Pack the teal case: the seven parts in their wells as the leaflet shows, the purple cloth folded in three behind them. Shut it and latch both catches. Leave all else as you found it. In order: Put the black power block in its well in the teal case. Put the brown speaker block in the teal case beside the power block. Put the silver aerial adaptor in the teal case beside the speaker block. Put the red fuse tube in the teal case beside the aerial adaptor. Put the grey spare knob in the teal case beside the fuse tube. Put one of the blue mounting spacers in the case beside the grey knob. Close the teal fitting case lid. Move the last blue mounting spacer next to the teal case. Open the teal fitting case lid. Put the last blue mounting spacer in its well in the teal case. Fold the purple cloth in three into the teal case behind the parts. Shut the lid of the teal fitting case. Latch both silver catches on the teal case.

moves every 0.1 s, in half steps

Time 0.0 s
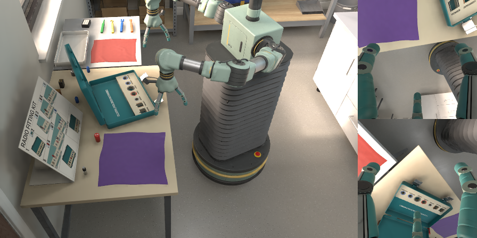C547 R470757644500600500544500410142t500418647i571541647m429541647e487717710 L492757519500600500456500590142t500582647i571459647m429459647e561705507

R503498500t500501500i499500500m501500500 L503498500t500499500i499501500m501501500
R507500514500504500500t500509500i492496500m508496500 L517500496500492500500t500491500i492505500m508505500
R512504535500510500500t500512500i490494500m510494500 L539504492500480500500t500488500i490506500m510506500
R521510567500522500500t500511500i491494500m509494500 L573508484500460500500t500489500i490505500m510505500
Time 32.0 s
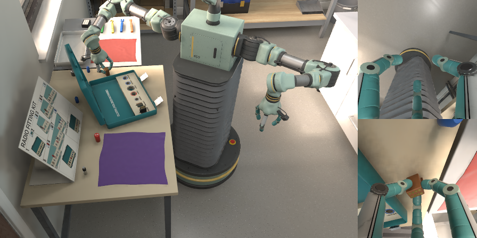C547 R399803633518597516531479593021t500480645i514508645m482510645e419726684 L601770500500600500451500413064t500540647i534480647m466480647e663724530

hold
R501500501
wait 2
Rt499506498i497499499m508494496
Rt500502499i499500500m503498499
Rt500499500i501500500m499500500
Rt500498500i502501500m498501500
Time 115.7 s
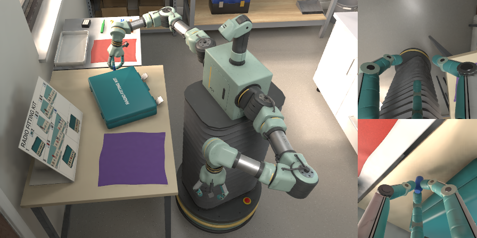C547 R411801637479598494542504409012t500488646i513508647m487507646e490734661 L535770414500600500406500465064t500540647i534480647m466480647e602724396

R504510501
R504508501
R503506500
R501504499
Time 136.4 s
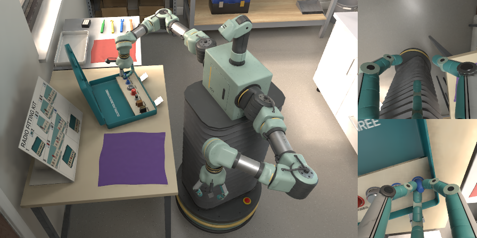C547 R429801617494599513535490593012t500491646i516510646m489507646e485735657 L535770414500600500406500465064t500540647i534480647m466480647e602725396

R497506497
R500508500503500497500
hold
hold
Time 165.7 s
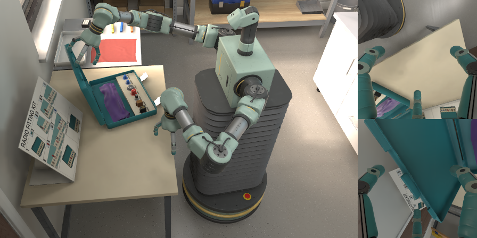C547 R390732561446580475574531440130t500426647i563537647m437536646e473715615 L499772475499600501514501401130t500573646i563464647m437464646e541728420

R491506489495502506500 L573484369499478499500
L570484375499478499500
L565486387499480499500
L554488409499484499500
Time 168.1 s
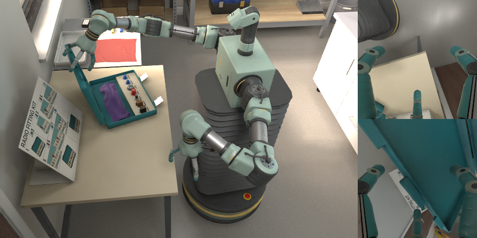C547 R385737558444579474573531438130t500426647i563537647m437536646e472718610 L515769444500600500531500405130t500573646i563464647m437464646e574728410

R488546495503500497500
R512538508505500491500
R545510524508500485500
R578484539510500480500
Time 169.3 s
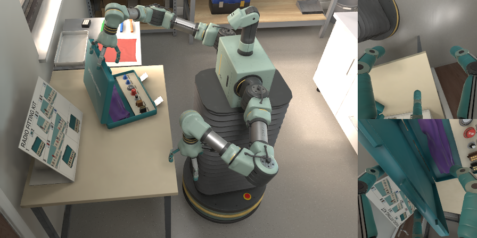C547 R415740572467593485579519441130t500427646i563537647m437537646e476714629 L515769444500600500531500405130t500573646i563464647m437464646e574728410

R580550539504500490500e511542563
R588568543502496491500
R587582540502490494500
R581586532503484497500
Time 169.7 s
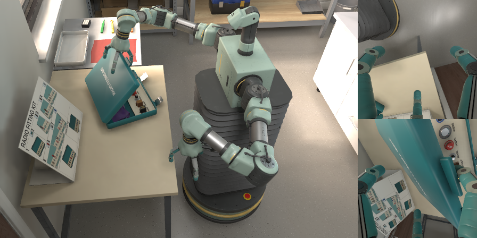C547 R429752579471595486581517444131t500427646i564538646m437537646e479722642 L516769444500600500531500405130t500573646i563464647m437464646e574728410

R577590525501480499500
R572590518499476499500t500500501i499498501
R565592514496472502500
R557590511495468503500
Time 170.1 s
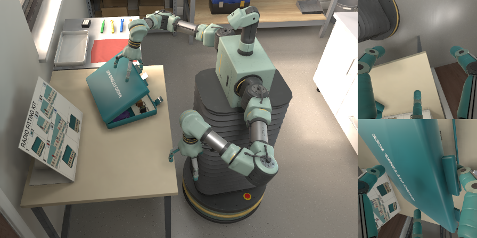C547 R441768582473595482588517456131t500427647i564537646m437537646e483733652 L515769444500600500531500405130t500573646i563464647m437464646e574728410

R552588508495468506500i498498501
R546580506493470507500
R539570505491470510500i497498501
R531560504488470511500
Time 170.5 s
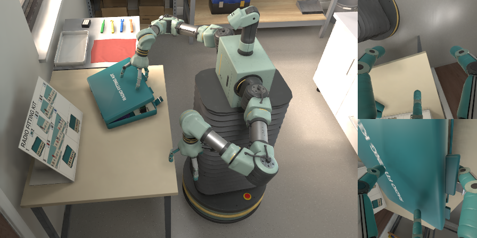C547 R449782582472592473594520471131t500427647i564537647m437537646e489745660 L515769444500600500531500405130t500573646i563464647m437464646e574728410

R527550503488472511500i498498500
R524544503488476511500i498497500
R519536503489482509500
R516530503491486508500
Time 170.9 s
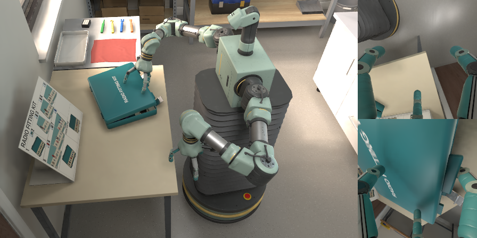C547 R452790582471588463596524483130t500427647i562536646m437537646e496752667 L515769445500600500531500405130t500573646i563464647m437464646e574728410

R511522502492490506500
R509516502493492505500
R506512502495492503500i500498501
R504510501496494502500
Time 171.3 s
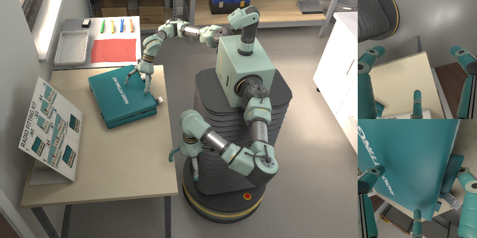C547 R453793582471586458596526487130t500427647i563536647m437537646e499755670 L515769445500600500531500405130t500573646i563464647m437464646e574728410

R504508501497494503500
R504508501497496503500
R503506503497496503500
R503506503496496502500
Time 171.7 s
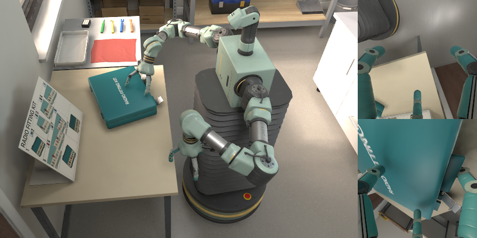C547 R454795582471585455596527488130t500427647i563537647m437537646e501757671 L515769445500600500531500405130t500573646i563464647m437464646e574728410

R503504503
R507504504499496501500
R512502505
R520500510i500498500
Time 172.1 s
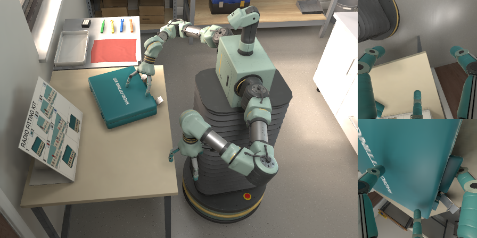C547 R455796583471584454596528490129t500427647i563535647m437537646e502757672 L515769444500600500531500405130t500573646i563464647m437464646e574728410

R529500512i500500499
R529498512i501502499
R519500509
hold
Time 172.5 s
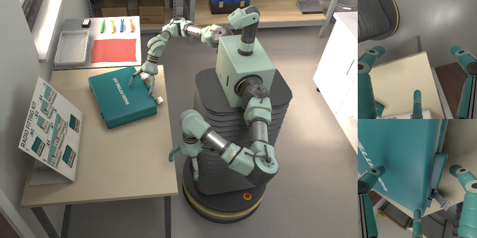C547 R459796584471584454596528490130t500427647i563536646m437537646e505757674 L516769445500600500531500405130t500573646i563464647m437464646e574728410

hold
R501498501
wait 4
R500498500
hold
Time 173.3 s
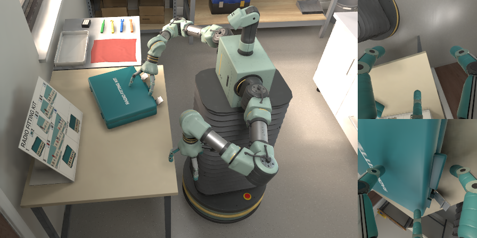C547 R459796584471584454596528490130t500427647i563536646m437537646e505757675 L515769445500600500531500405130t500573646i563464647m437464646e574728410

hold
hold
R506474502 L499500523499504501500
R508450509 L493504550499510501500
R506434545510502498500 L486512589496520502500
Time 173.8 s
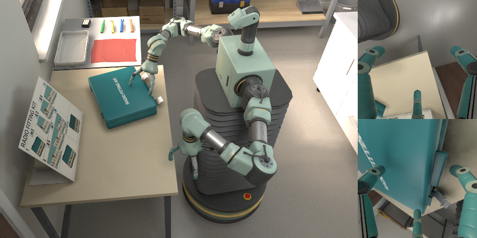C547 R459793585471584454596528490130t500427647i563536646m437537646e505755675 L515769447500600499529499404130t500573646i563464647m437464646e572728410

R502440585519504493500 L480516619496528502500
R496460625531506490500 L476520642495532503500
R492482648538508488500 L474520653495534503500
R490498659542508486500 L473522658495536503500
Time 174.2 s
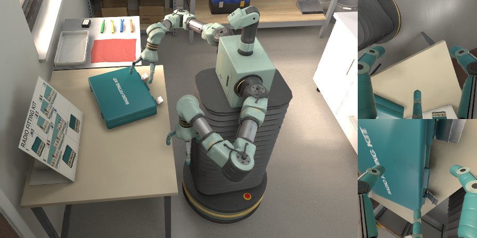C547 R458786602474591468596525491130t500427647i563536646m437537646e509746681 L511773469498600496513496401130t500573646i563464647m437464646e551729415

R489502661543508487500 L473522658494536500500e331500591
R490504656542508489500 L474522659494536500500e334502609
R490502644539508489500 L474522659494536500500
R493502619532506491500 L474522659496538502500
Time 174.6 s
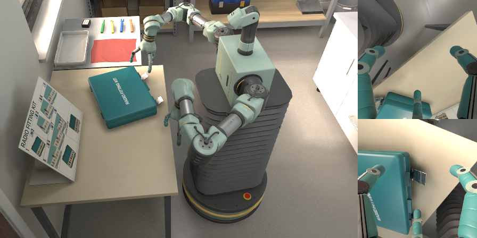C547 R456787630479597492598520492130t500427647i563536646m437537646e516739686 L506777496497600492491492401130t500573646i563464647m437464646e523729433

R495500587525504493500 L474524656494538500500
R499500550 L474522656494536500500
R500498521508502499500 L474522656493536502500
L474522656493536502500
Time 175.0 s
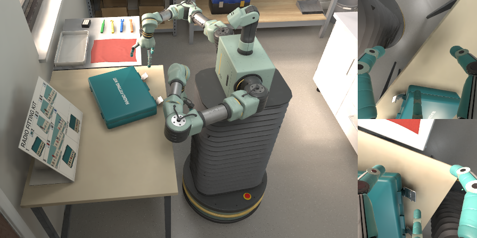C547 R456787642483598502598517492130t500427647i563536646m437537646e518738687 L501781523495599489470488405130t500573646i563464647m437464646e502729460

L474522653494536500500
R503496497 L475522649494534500500
L477520637494532500500
L483516613494526500500
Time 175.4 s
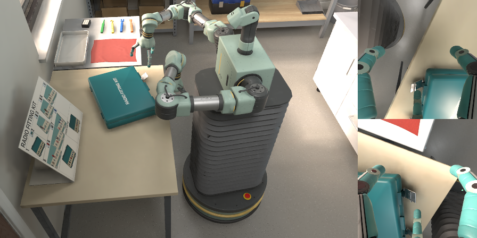C547 R456787642482598503598518491130t500427647i563536646m437537646e518738687 L496785549493599486451484414130t500573646i563464647m437464646e494728487

L487510582497520500500
L494504546
L498500517501506501500
hold
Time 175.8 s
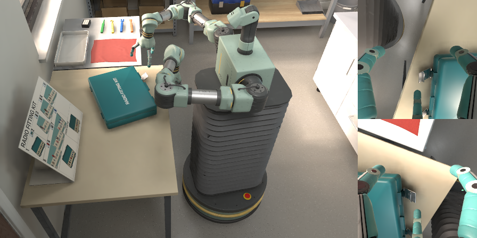C547 R456787642482598503598518491130t500427647i563536646m437537646e518738687 L494787560492598485444483419130t500573646i563464647m437464646e493728499

L501498499
hold
hold
hold
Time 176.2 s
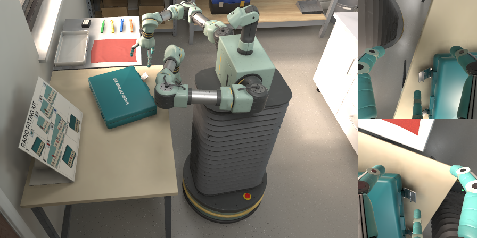C547 R456787642482598503598518491130t500427647i563536646m437537646e518738687 L494787560491598485444483419130t500573646i563464647m437464646e493728499

L505498497
R503496497
L504498496
hold
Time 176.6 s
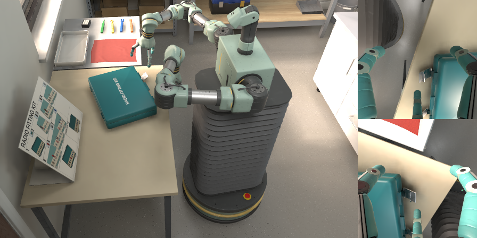C547 R456787642482598503598518491130t500427647i563536646m437537646e518738687 L494787560491598485444483419130t500573646i563464647m437464646e493728498

hold
hold
R504506498500500503500 L504506498497500500500
R507518498502500507500 L506516500495500503500
R508532499502500513500 L509532502489500506500
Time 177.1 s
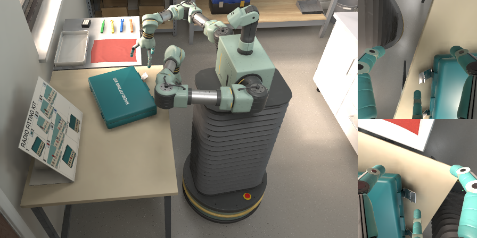C547 R456788642482598503598519491130t500427647i563536646m437537646e518738687 L494788559491598484444482419130t500573646i563464647m437464646e493728499

R511542499502500515500 L509544505485500508500
R508550499503500518500 L507552504484500510500
R508554497504498520500 L506556502481500510500
R502552494504498520500 L500552500482500511500
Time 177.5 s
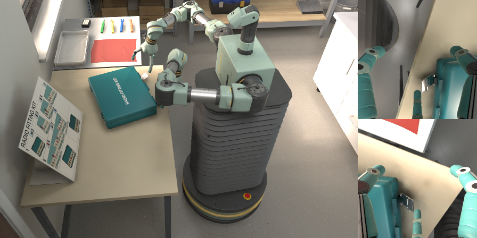C547 R457797642472596505595529492130t500427647i563536646m437537646e522740689 L495797560486596475445471422130t500573646i563464647m437464646e493731506

R498542490503498518500 L494546498484500510500
R491526489 L488528495
R487508488501500508500 L484510491495500503500
R484490488 L485490490
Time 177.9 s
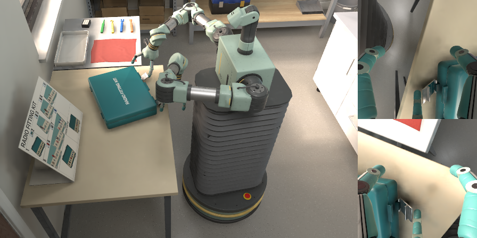C547 R455803641464593506593536493130t500427647i563536646m437537646e523742689 L494803560482593468446463424130t500573646i563464647m437464646e493733511

R485478490 L485478490
R485470492500500497500 L487472491503500500500
R483468493500502494500 L484468488506500500500
R480470490498502490500m499497500 L482472487508500497500m499503500
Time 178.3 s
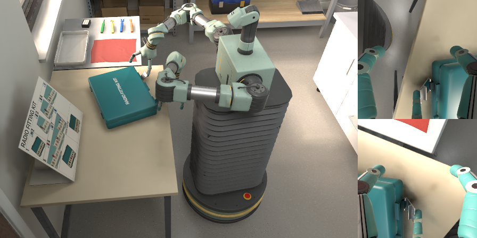C547 R452799640464593506593536493131t500427647i563536646m437538646e520742688 L490799558482593468446464424130t500573646i563464647m437462646e493730508

R478474489498502487500m499497500 L479476484511500494500m499502500
R477480490496500486500m499497501 L481482486514500493500
R480484490498500485500 L481484486514498493500
R481488491498500487500m500499501 L484488488511500494500
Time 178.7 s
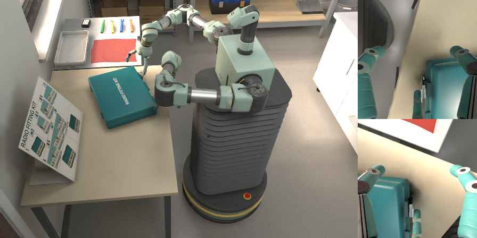C547 R448796638472596505596528492131t500427647i563536646m436536647e515742685 L487796556486596475445471422130t500573646i563464647m437464646e492729501

R487490491498500490500 L485492490510500495500
R491492495 L491496492505500497500
R500494497m501501499 L500496497
R513492503 L514492505m500499500
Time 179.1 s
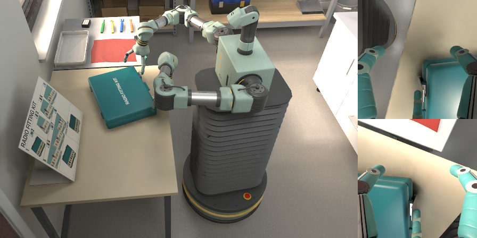C547 R446795637476597504597524492130t500427647i563536646m437535647e512742683 L485795555488597479444476421130t500573646i563464647m436464646e492730498

R526482510501500499500 L526482510
R533462514500500494500 L533462514504500498500
R533442514499500492500 L535442512508500497500e501482499
R525426511498500490500 L527426508511500494500e502476489
